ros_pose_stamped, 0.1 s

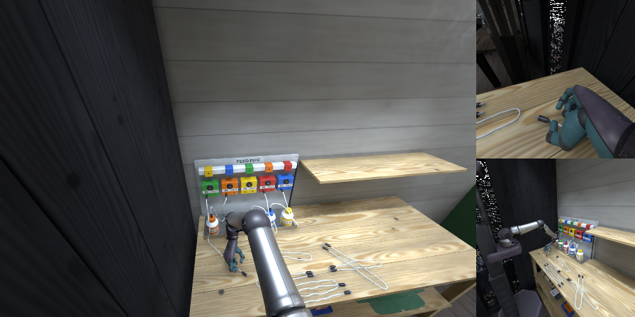R 489 73 44, -35 -42 -84, -74 67 -3, 13, tips 17 27 106, 17 67 108, 6 43 75, -10 40 67, -21 39 60. Base. Camera 34 142 929, 87 -11 -47, -13 -99 0
pose: {position: {x: 0.4888, y: 0.0727, z: 0.0443}, orientation: {x: 0.383, y: -0.879, z: 0.128, w: 0.255}}
gripper: {position: 0.0128}
thumb: {thumb_x: 0.0170, thumb_y: 0.0273, thumb_z: 0.1061}
index: {index_x: 0.0172, index_y: 0.0669, index_z: 0.1080}
middle: {middle_x: 0.0058, middle_y: 0.0432, middle_z: 0.0746}
ring: {ring_x: -0.0099, ring_y: 0.0403, ring_z: 0.0666}
little: {little_x: -0.0214, little_y: 0.0388, little_z: 0.0597}
base: {forward: 0.0000, left: 0.0000, turn_left: 0.000}

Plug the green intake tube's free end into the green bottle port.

pose: {position: {x: 0.4870, y: 0.0702, z: 0.0308}, orientation: {x: 0.402, y: -0.873, z: 0.117, w: 0.250}}
gripper: {position: 0.0131}
thumb: {thumb_x: 0.0175, thumb_y: 0.0269, thumb_z: 0.1069}
index: {index_x: 0.0170, index_y: 0.0667, index_z: 0.1079}
middle: {middle_x: 0.0058, middle_y: 0.0433, middle_z: 0.0746}
ring: {ring_x: -0.0099, ring_y: 0.0402, ring_z: 0.0661}
little: {little_x: -0.0213, little_y: 0.0391, little_z: 0.0592}
base: {forward: 0.0001, left: -0.0001, turn_left: 0.000}
